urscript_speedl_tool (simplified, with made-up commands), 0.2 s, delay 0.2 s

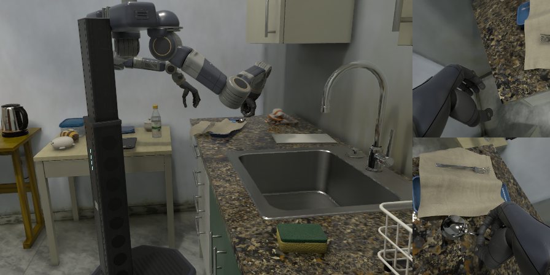R 193 346 1542, 10 99 -14, -46 17 87, 0, tips 17 37 106, 20 51 108, 7 45 65, -10 42 57, -21 42 52. L -94 348 1902, -7 100 -2, -95 -7 -30, 40, tips 15 -19 125, 21 -75 126, 4 -74 125, -12 -75 122, -27 -76 109. Base. Camera 1334, 0 27 96, 100 1 0

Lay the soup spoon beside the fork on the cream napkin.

right: speedl(in_tool([0.081, 0.207, 0.011, -0.01, 0.15, -0.70]), a=5)
right: rq_move(255)
right: set_thumb([0.000, 0.000, 0.000])
right: set_index([0.000, 0.000, 0.000])
right: set_middle([0.000, 0.000, 0.000])
right: set_ring([0.000, 0.000, 0.000])
right: set_little([0.000, 0.000, 0.000])
left: speedl(in_tool([0.000, 0.000, 0.000, 0.00, 0.00, 0.00]), a=5)
left: rq_move(148)
left: set_thumb([0.000, 0.000, 0.000])
left: set_index([0.000, 0.000, 0.000])
left: set_middle([0.000, 0.000, 0.000])
left: set_ring([0.000, 0.000, 0.000])
left: set_little([0.000, 0.000, 0.000])
set_base([0.000, 0.000, 0.00])
